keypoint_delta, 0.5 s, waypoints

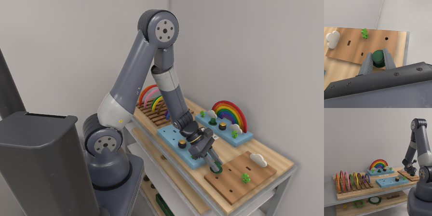R 204 547 525, 60 69 -40, -55 0 -83, 28. Base. Camera 640, -1 49 87, 100 1 0

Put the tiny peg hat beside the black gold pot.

R417457591498500505535500548
